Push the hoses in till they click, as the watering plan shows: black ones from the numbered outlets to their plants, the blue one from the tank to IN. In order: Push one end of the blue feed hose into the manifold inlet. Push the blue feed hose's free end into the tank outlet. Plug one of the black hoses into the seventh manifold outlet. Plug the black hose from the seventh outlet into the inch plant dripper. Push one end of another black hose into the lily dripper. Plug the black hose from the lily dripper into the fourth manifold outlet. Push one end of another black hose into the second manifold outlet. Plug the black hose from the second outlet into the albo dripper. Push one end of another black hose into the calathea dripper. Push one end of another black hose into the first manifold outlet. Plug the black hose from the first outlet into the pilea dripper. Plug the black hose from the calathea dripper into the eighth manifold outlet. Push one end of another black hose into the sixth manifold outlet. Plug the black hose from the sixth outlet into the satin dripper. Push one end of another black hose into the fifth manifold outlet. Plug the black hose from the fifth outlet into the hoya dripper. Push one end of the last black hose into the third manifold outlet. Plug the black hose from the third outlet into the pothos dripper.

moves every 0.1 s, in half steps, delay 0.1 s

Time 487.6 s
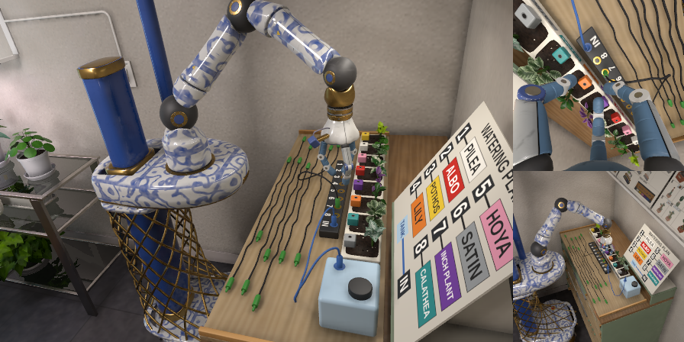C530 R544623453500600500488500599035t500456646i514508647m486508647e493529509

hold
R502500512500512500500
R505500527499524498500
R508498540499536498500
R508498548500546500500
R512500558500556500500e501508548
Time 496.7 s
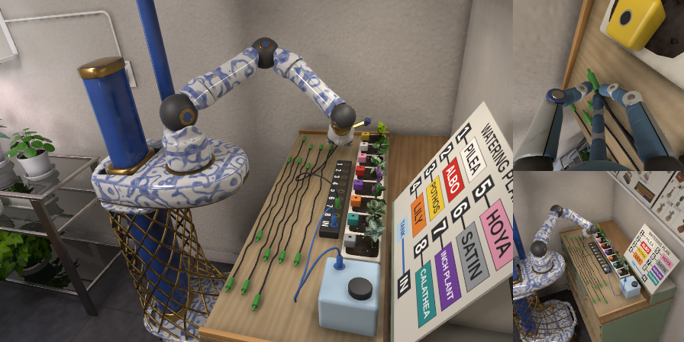C530 R564650552511566574471573439008t500482648i509504648m492504648e503565549

R500462500497500500500t500502499i492496498m507496498
R500456497493500498500t500502499i493497496m506498497e482478513
R502460496486500499500t500508497i485493491m514494492e477478519
R503470497477498498500t500515492i476488483m523489484
R505474496473498496500t500518491i472486479m527487480
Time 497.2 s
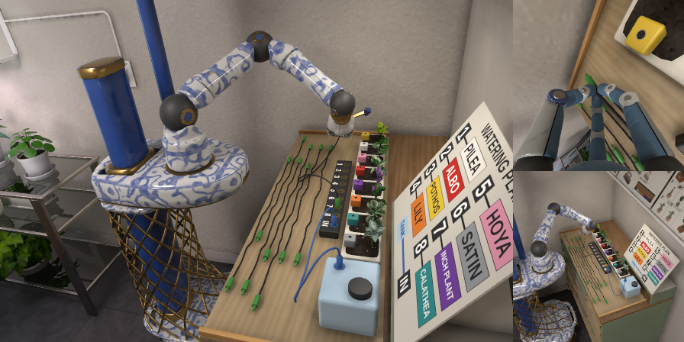C530 R564641552511570571471570435003t500488646i508502649m492502648e499559551

R502476496471498496500t500513493i476489483m523490484
R502476496472498497500t500508496i481492488m518493489
R502478496473498496500t500503499i487495493m513496494
R502482496477498498500t500502499i488495493m511496494
R502484499480498498500e480504522
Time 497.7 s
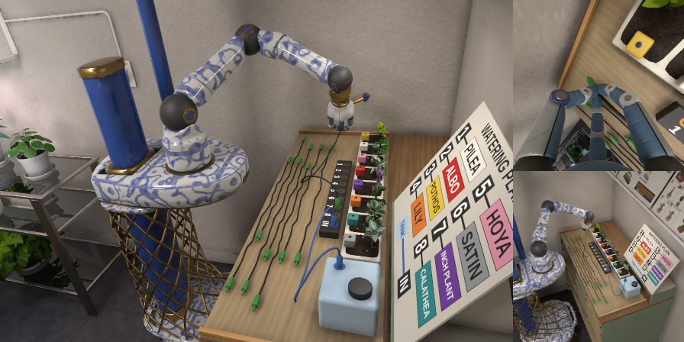C530 R564636550512585551474552419001t500491645i508502649m492502648e490555558

R502490499i487495493m512496494
R500496500494500499500
hold
hold
hold
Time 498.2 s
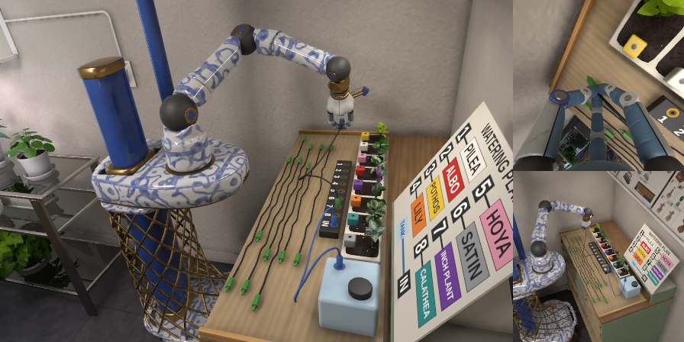C530 R565634549512590543475544414001t500490645i508502649m492502648e487555561

R499480490498502501500
R499456480497504503500
R500436472495504507500
R500422466494506508500e499476483
R501410457492508509500e499474480
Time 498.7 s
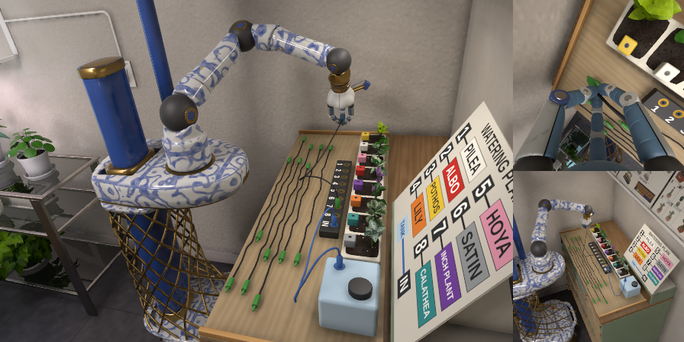C530 R564626546511591541473542413001t500490645i508502649m492502648e487551559

R501406448491510511500e504474473
R501432423486516514500e520486468
R502462402480520517500e533502465
R503486391478522518500e542516463
R502496387476524518500e546522462
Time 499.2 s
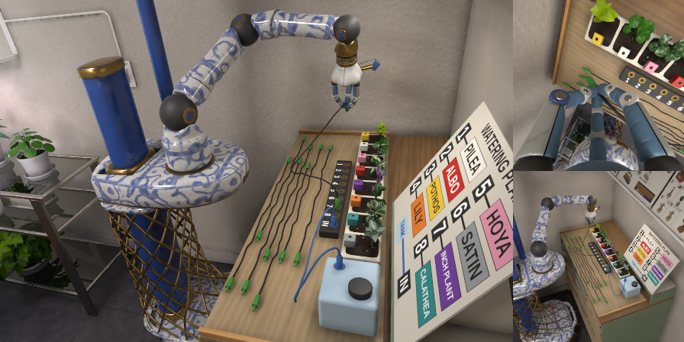C530 R564607528505596528458528414001t500490645i508502649m492502648e490547552

R500500385474524516500e545524460
R500500385474524516500e544528459
R502500387473524515500e544530456
R502500387473524512500e541530453
R502500384472524510500e539530450
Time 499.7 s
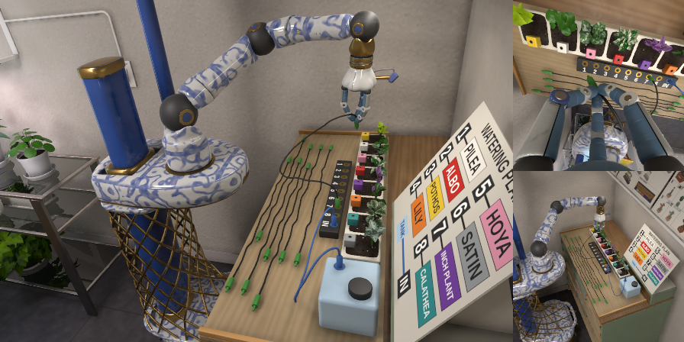C530 R565607496494600506437501422001t500490645i508502649m492502648e502553541

R500504388472524510500e536534449
R497528406475520508500
R491554427480516507500
R484568459
R477568488494502499500
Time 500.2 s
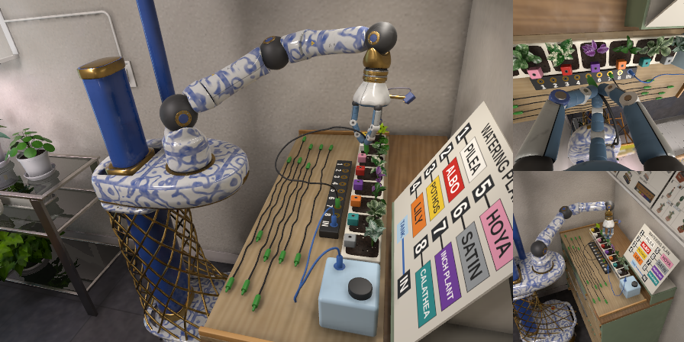C530 R564612469484598486424479438001t500490645i508502649m492502648e511563530

R474554503e495522538
R477538506e496518529
R486520502
hold
hold
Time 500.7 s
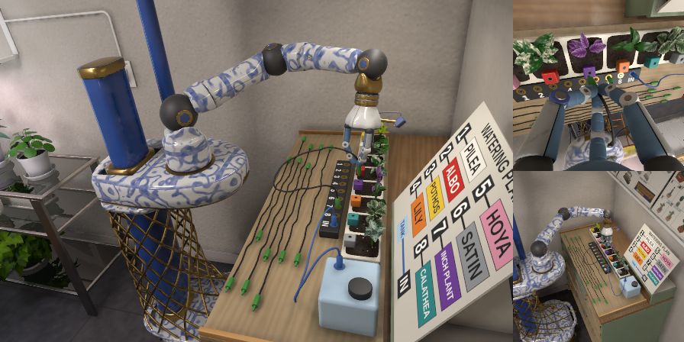C530 R558625468484597484423478440001t500490645i508502649m492502648e510568536

hold
hold
hold
hold
hold
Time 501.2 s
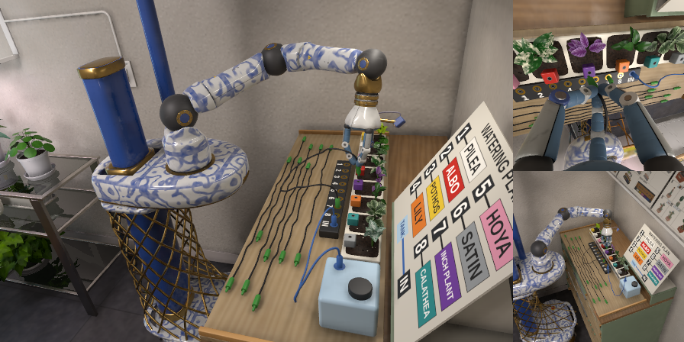C530 R558625468484597484423478440001t500490645i508502649m492502648e510568537

R500500500
hold
hold
hold
R502506496
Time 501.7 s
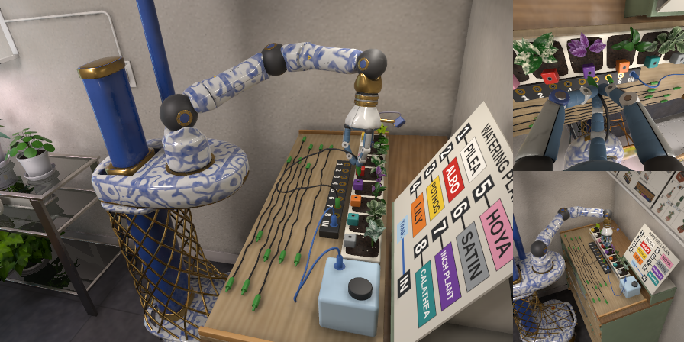C530 R558625468484597484423478440001t500490645i508502649m492502648e510568537

R505514493
R501514494
R496510498
R496508501
R496508501
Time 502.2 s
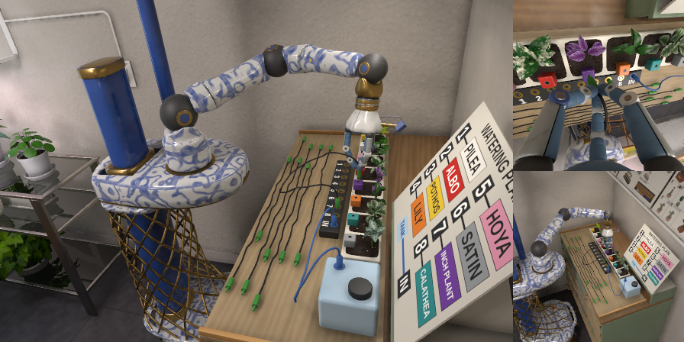C530 R558628467484597484423478440001t500490645i508502649m492502648e511569536

R497508500
R498506501
hold
Rt500503499i486494493m513495493
Rt500504498i485494491m514495492
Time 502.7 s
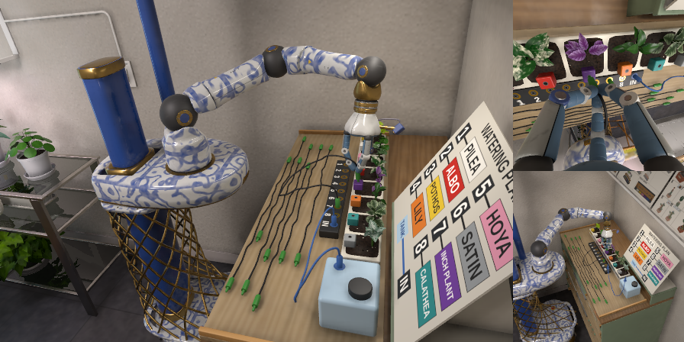C530 R558630467484597484423478440001t500490645i508502649m492502648e511570537

Rt500505498i484493491m515494492
Rt500506498i483492490m516493491
R500504500t500507497i482492489m517493490
R500506500502500499500t500503499i487495493m512495494
R503506500509500492500
R504506502517500483500m512495494
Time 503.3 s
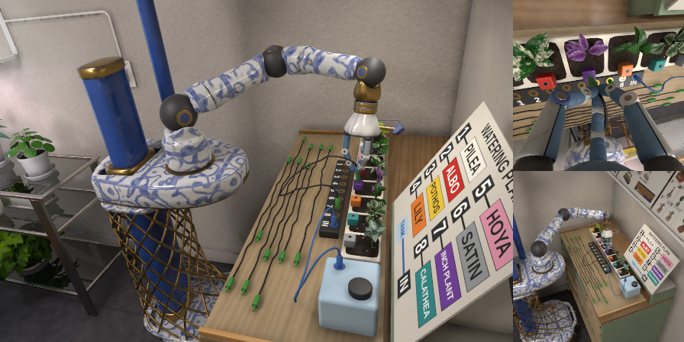C530 R558630467485598485423479439001t500491645i508503649m492502648e511570537

R504506502522500479500m512495493
R504508502522500479500t500504498i485493491m514494492e497478487
R504512502513500487500t500503499i487494493m512495494
R501514502506500495500
R501516502
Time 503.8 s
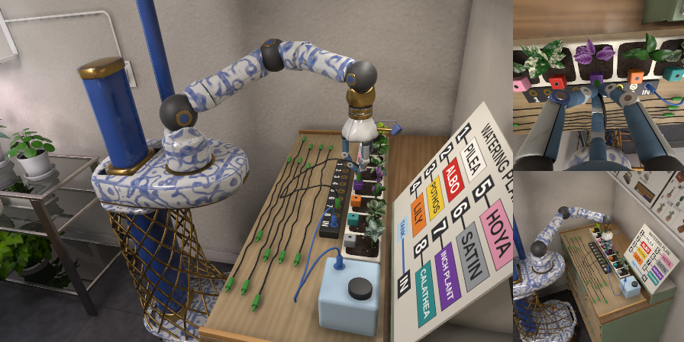C530 R559631468500600499422499438001t500490645i508503649m493502648e510564534

R500520500
R500520500
R501522502
hold
hold
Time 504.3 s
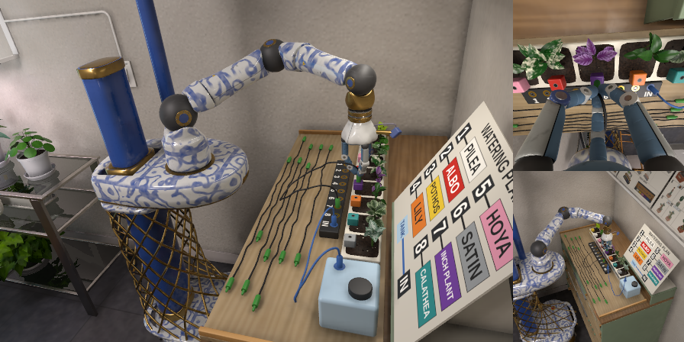C530 R559633468500600500422500438001t500491645i508503649m493502648e510564534

hold
hold
R504516502
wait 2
R503508503
R503500503
R504496502
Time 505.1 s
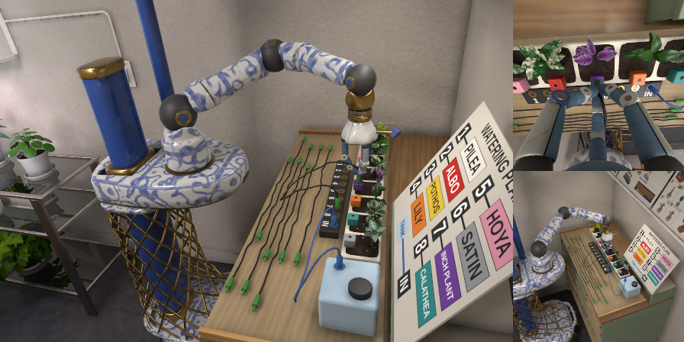C530 R559633468500600500422500438001t500491645i508503649m493502648e510564534

R504494502
R501496502
Rt500504498i486493492m513494492
Rt500505498i484492491m514493492
Rt500506497i483492490m515493491
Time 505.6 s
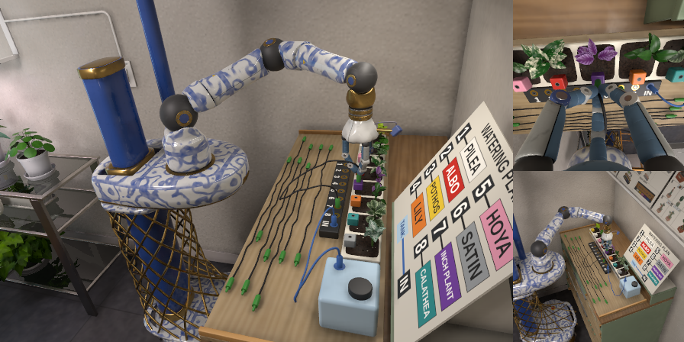C530 R559632468499600500422500438001t500491645i508503649m493503649e510564534

Ri482491489m516492490
R500496500t500507496i481490488m518492489
R500494500t500508496i480490487m519491488
Rt500509495i479489486m520490487
Ri478488485m521490486
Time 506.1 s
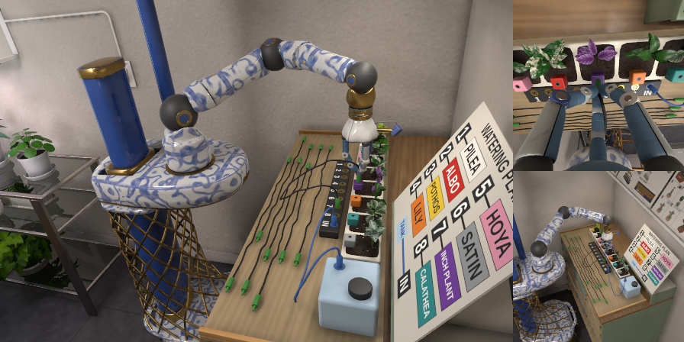C530 R560631468499600500422500438001t500491645i508503649m493502649e510563534

Rt500510494i477488484m522489485
Rt500511494i476487483m523489484
hold
R501498502t500507496i483491488m516493489
Rt500498499i497499494m503500495
R500498500t500492501i506505497m493506498
Rt500491502i508505498m492507498
Rt500492502i509506499m491507499
Rt500497501i505503500m494504500
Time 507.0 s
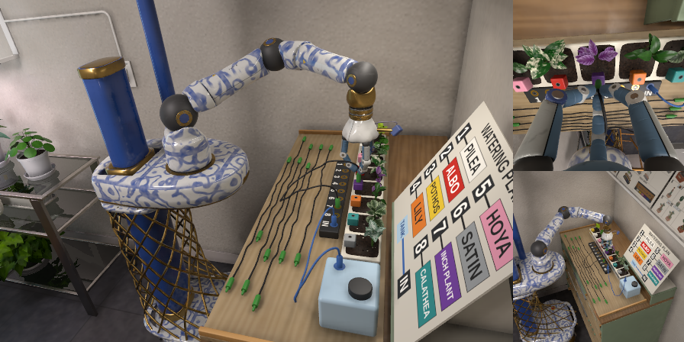C530 R560631468500600500422500438011t500485646i511506646m489506646e510563534

R500500500t500498501i503502501
R501480502t500494500i505503501m494503501
R503454503t500488500i510506501m490505501
R511434509t500488500i510506500m490506501e493478495
R521422516e494478492
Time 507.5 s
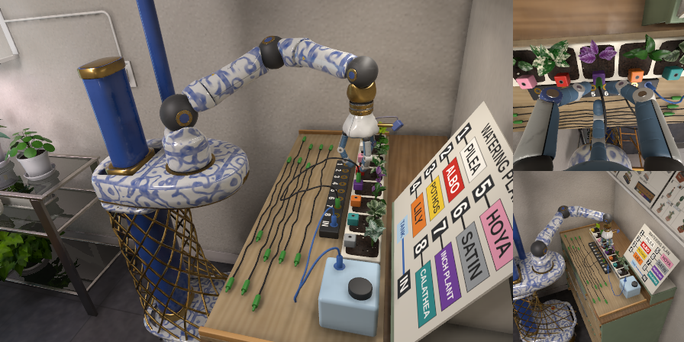C530 R560627469500600500422500438030t500477647i520511647m480512646e509561533

R523424518e494476490
R516432513e494476487
R508458506
R503484503
hold
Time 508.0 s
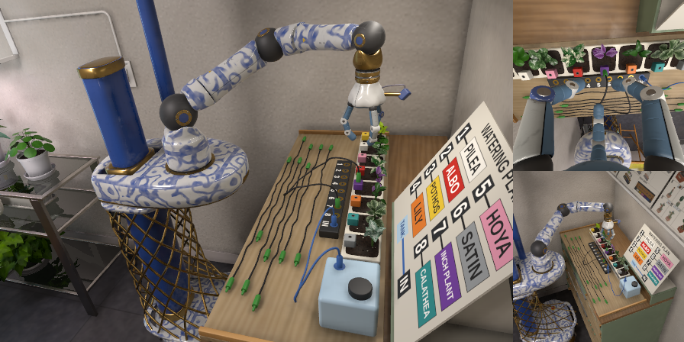C530 R564609472500600500422500438047t500469647i527516647m473516647e508555531

hold
Rt500494500i496498500m504497500
Rt500487500i494497502m506496502
Rm506496501
Ri494496501m507496500
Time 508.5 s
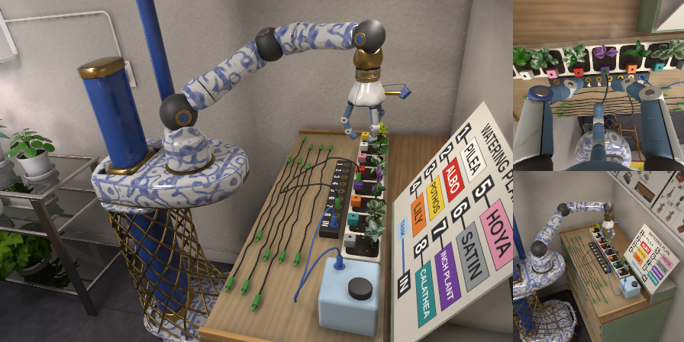C530 R564609472500600500422500438046t500463647i525515647m475514647e508555531

Ri492495499m509495499
Ri492495498m508496498
Rt500499500
hold
Rm501499500
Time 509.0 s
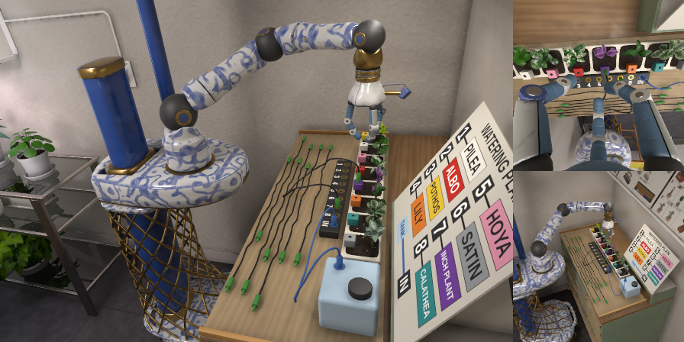C530 R564609472500600500422500438036t500456647i515509647m486509647e508555531

hold
hold
hold
hold
R492500494500488500500
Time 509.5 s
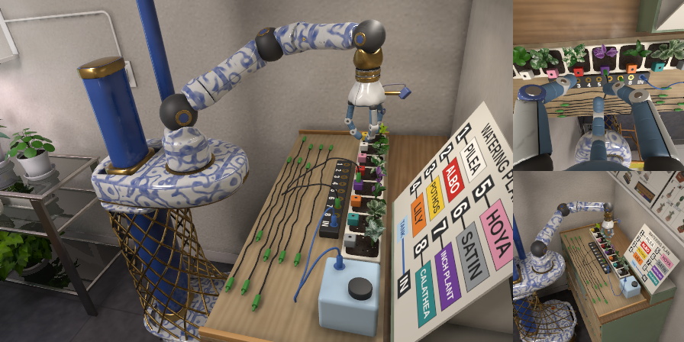C530 R564609472500600500422500438035t500455647i514508647m487508647e508555531

R484500487499472498500
R477498482499460498500
R471498477499450498500e490482501
R466498471499440498500e487478500
R463500468497432497500e485472497
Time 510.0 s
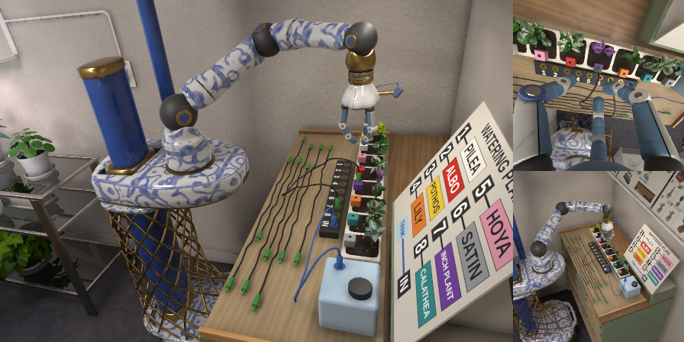C530 R559609468502600500447501415035t500455647i514508647m487508647e506552531

R460498468496430498500e482468494
R457498468496428498500e481468493
R460500468496428498500
R459500466494428499500
R459498466494428499500
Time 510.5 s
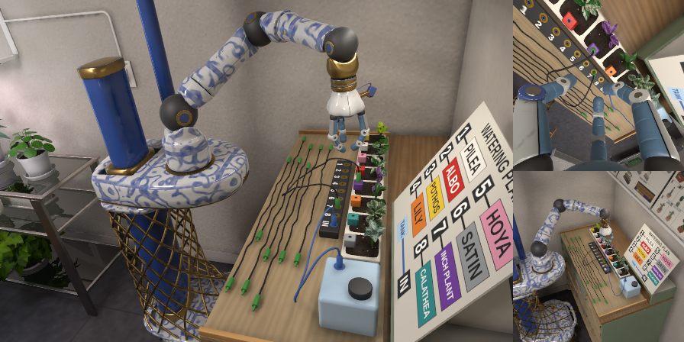C530 R549609459506600499509499400035t500455647i514508647m487508647e501543529

R457498468494426499500e477464482
R459500466492428499500e477468482
R460500468492428499500e475466479
R460500468492428499500e471464475
R459498466492428499500e470464470
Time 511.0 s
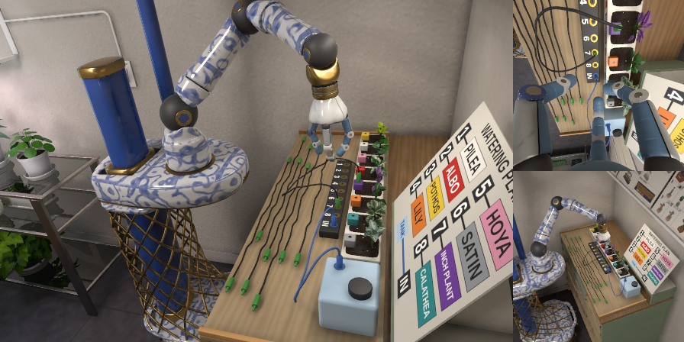C530 R538609451510599498569492429035t500455647i514508647m487508647e494533524

R459500469492428499500e469464469
R459500469490428501500e467466467
R460500468490430501500e466468466
R460498468490430501500e463470465
R459500466489430499500e463470465
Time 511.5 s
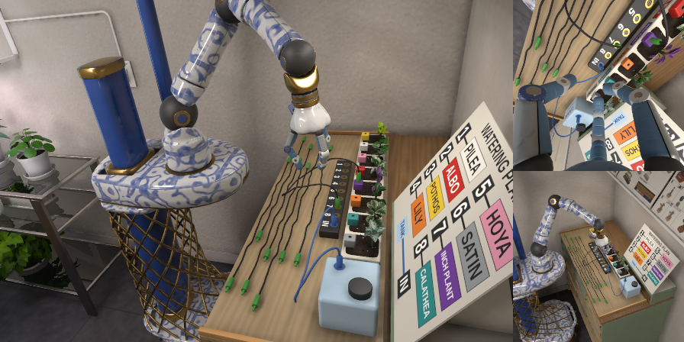C530 R527609442514599497598486488035t500455647i514508647m487508647e485524515

R460500468489430499500e463474465
R459500469487428500500e462476464
R459500469487428500500e462478467
R459506469487428500500
R460520468486430502500
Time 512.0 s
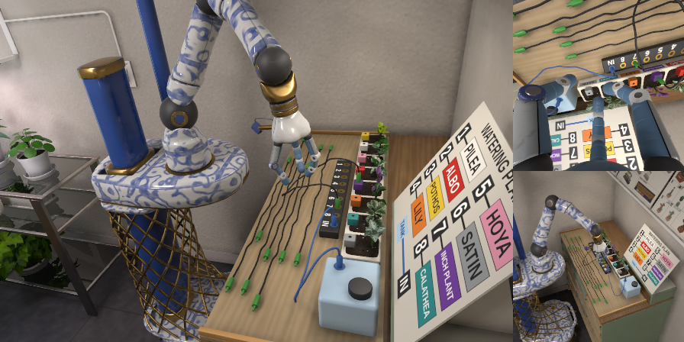C530 R517609433518598497584486553035t500455647i514508647m487508647e475517505

R464564473487440500500
R470604476490448501500e530520452
R471626477490452501500e544532443
R473626481490456501500e539536434
R482610481490464501500e524532428
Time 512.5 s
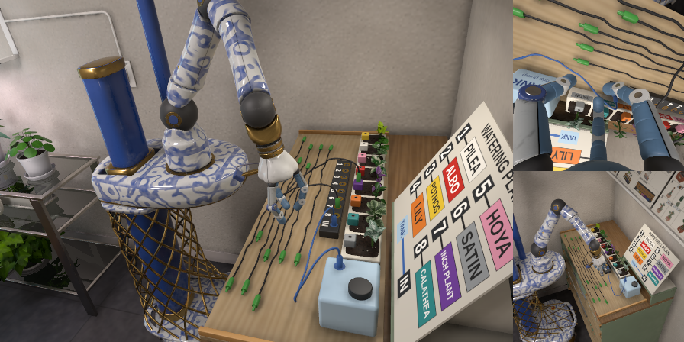C530 R508632426521598496546493589035t500455647i514508647m487508647e477519493

R497588481492472499500e511528429
R520554483494482499500e505522449
R535522486e505516472
R526504494
hold
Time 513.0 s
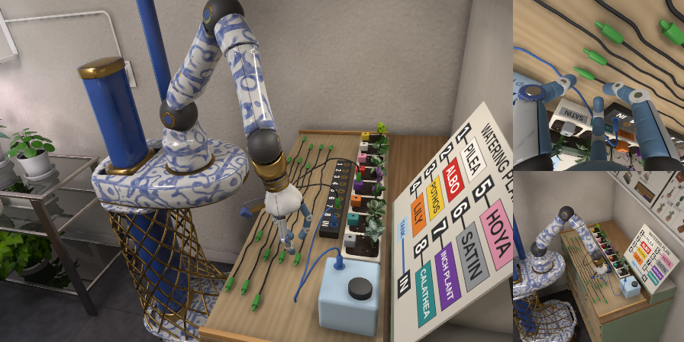C530 R512647422521598495529498596035t500455647i514508647m487508647e482526478

hold
hold
R502514496502502499500
R501530492502504499500e496512470
R501534492e489512462
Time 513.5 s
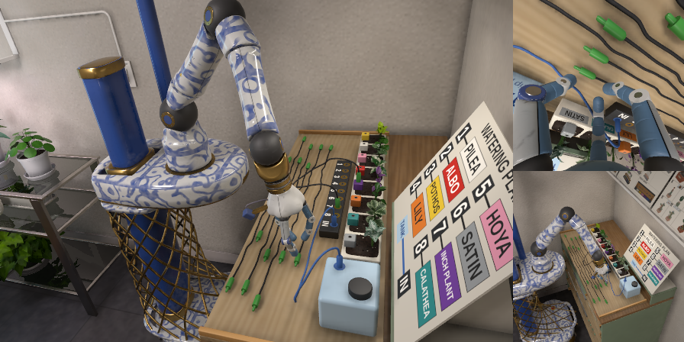C530 R512649422522597496530498595035t500455647i514508647m487508647e482527477

R501528494499502498500e489508468
R500524500499502498500e492508475
R500518500e495506481
R500510500
Rt500501499
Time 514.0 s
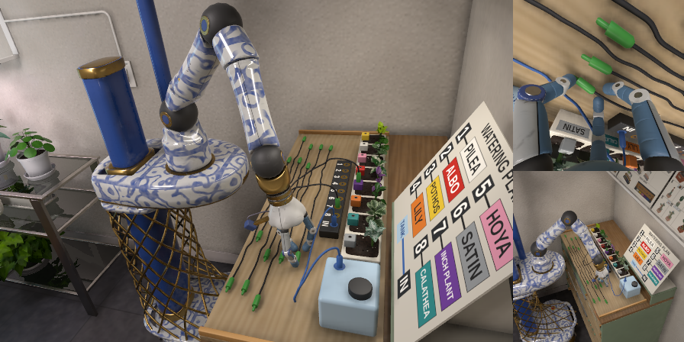C530 R513656420522597495532498595035t500455647i514508647m487508647e480530469

hold
hold
Rt500502500
Ri496498500m504498500
Rt500502501
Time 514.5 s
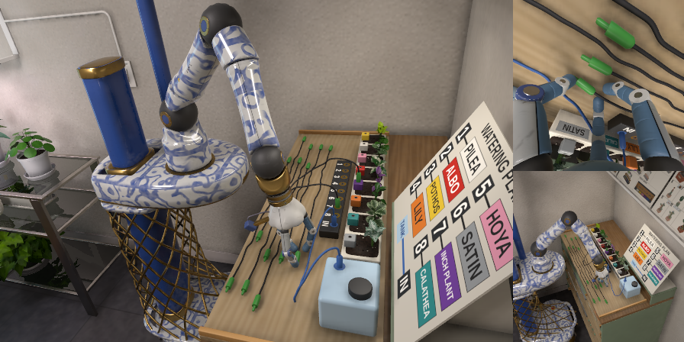C530 R513656420522597494532498595035t500455646i514508647m487508647e480530468

Ri496498500m504498500
Ri497498500
Rt500502501
Rt500501501m501499500
Rt500501500
hold
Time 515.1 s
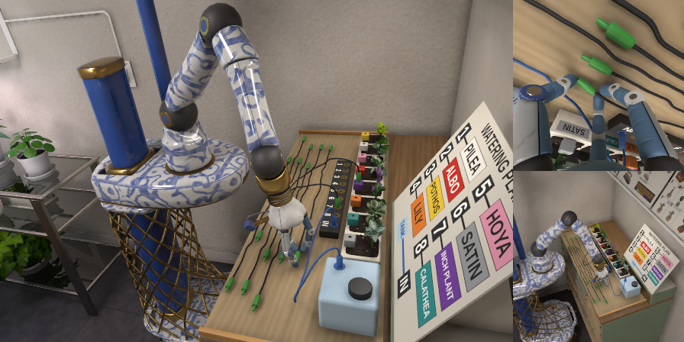C530 R512656420522597494532498595027t500456647i509505647m491505647e480530469

Rt500500498
Rt500500498
Rt500500498
hold
Rt500501500
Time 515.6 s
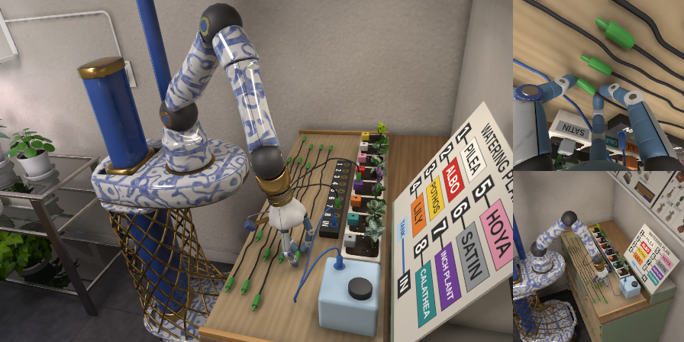C530 R513656420522597494532498595027t500455645i509505647m491505647e480530469

R498498501496502501500t500502502
R498496504482504507500t500503503e505490525
R501494507469506510500t500503503
R502492509465508511500t500500501e528490562
R502490509463508512500t500498499e545500579
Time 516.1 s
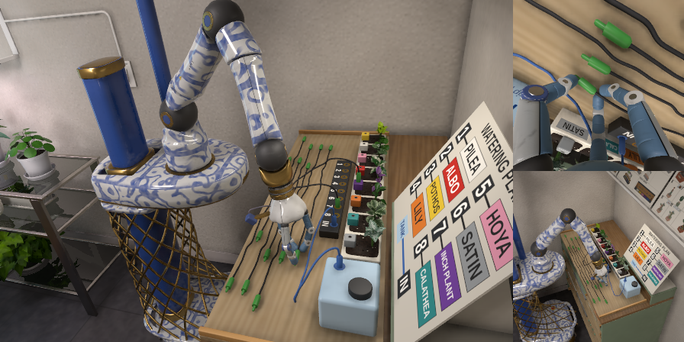C530 R512655421517596480535513593026t500457648i509505647m491505647e482528473

R502488509462508514500
R502488509462510514500
R501488507461510512500
R501488507461508512500
R501486507459508513500
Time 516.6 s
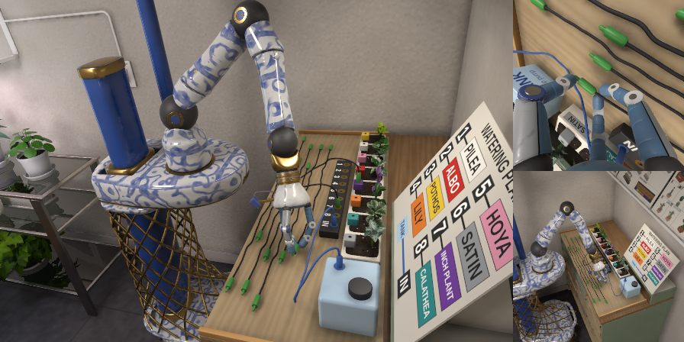C530 R511653422504586449539546580027t500455647i509505647m491505647e496533499

R504486507461510512500
R505486509461510512500
R505486506466506510500
R505490503478502505500
hold
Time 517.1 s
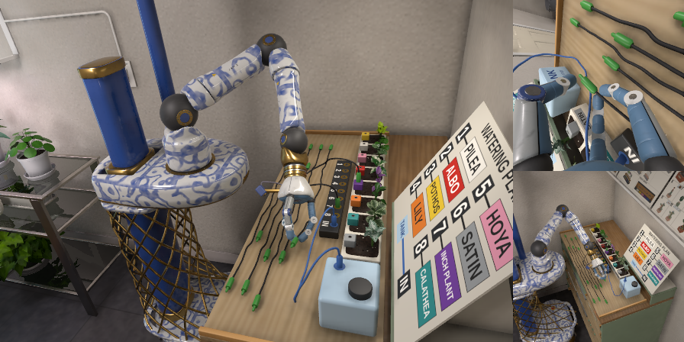C530 R511650424491566426538571559027t500455647i509505647m491505647e508560536

hold
hold
hold
hold
hold
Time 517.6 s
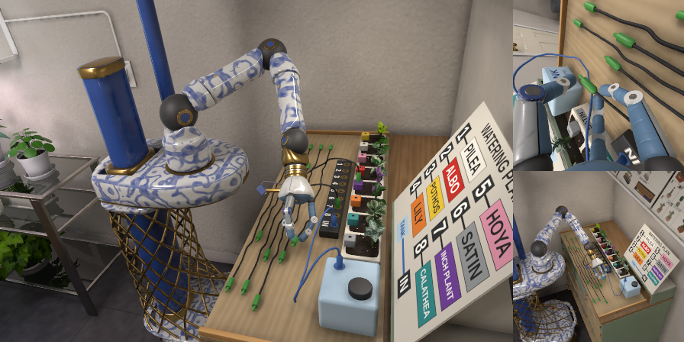C530 R511650424491565425537572558027t500455647i509505647m491505647e508565539

hold
Rt500510500i498499500m502499500
Rt500504503
Rt500504503
Rt500504502
Rt500506501
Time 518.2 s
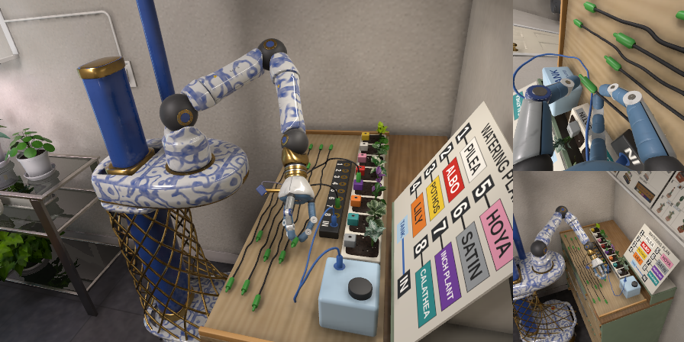C530 R511650424491565425537573558023t500460649i509505647m492504647e508565539

Rt500507501
Rt500507501
Rt500508500
Rt500509499
Rt500510499
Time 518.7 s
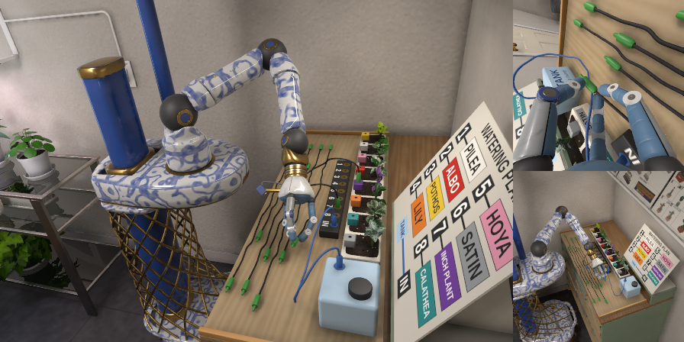C530 R511650424491565425537572558016t500470650i509505647m492504647e508565539

Rt500510498
Rt500510498
R500498500t500509497i497499499m503499499
R500488500t500505498i494497499m506497499
R500474500
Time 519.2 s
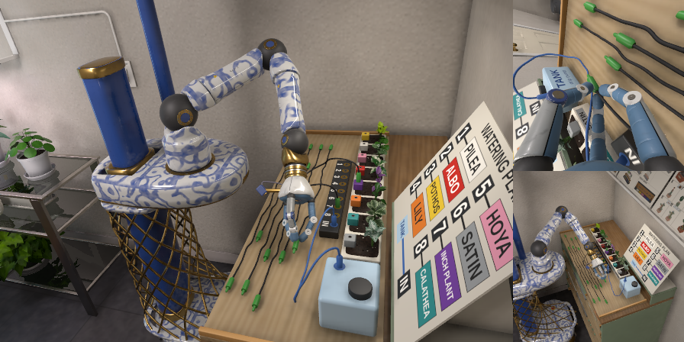C530 R511650424491565425537573558007t500484648i509505647m492504648e508565540

R498462501506500501500i493496499m507496499
R498456501510500502500t500501500i495498498
R497462503517500504500t500507497i488495493m512495493e485456489
R498474504522500505500t500508497i487495493e487454475
R498480504526498507500i487495493m512495493
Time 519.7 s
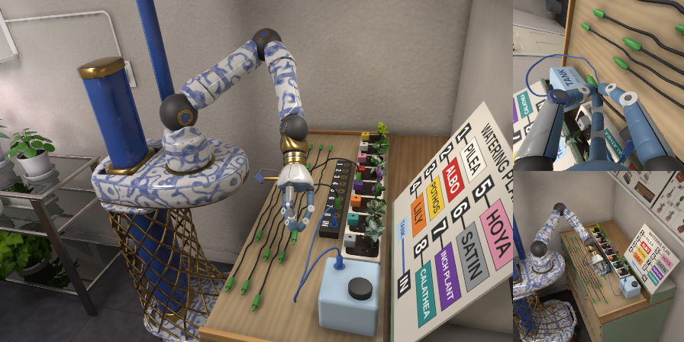C530 R511641424490570429536569563003t500487647i509502649m493502649e505556539

R495480504530498508500
R494478502532498507500t500505498i487495493m513495493
R495480504528498505500t500506497i485494492m514494492
R497484503524498504500t500507497i484493491m515493491
R497486503519498505500i483493490m517493490
